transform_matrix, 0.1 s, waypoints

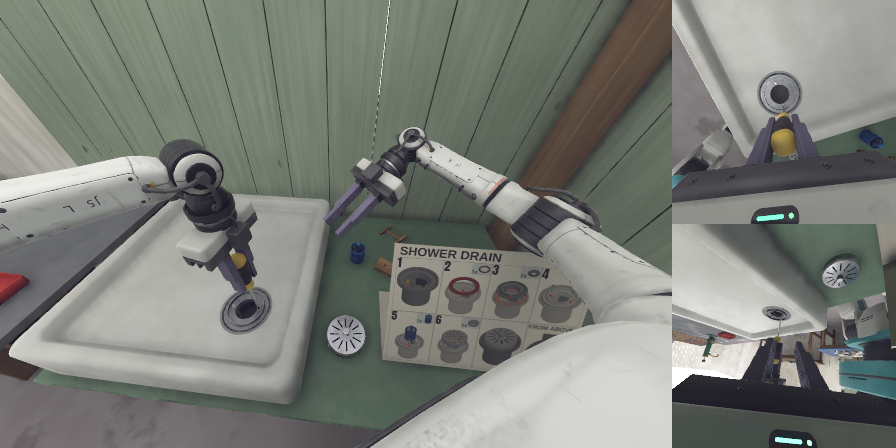R 499 -194 271, -14 83 -55, -98 -19 -3, 40. L 475 26 222, 0 0 -100, 74 -67 0, 29. Base. Head -25 42. Camera 146 -35 624, 68 -31 -67, -42 -91 0
right matrix: 0.124 -0.982 -0.141 0.499 -0.533 -0.186 0.825 -0.194 -0.837 -0.028 -0.547 0.271; gripper: 0.040
left matrix: 0.667 0.745 0.004 0.475 0.745 -0.667 -0.002 0.026 0.002 0.004 -1.000 0.222; gripper: 0.029
base: 0.000 0.000 0.000
head: -0.429 0.734

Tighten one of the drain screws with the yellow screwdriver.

right matrix: 0.123 -0.982 -0.141 0.500 -0.532 -0.185 0.826 -0.194 -0.838 -0.027 -0.545 0.270
left matrix: 0.710 0.705 0.004 0.475 0.705 -0.710 -0.004 0.025 0.000 0.006 -1.000 0.218; gripper: 0.000
head: -0.426 0.733
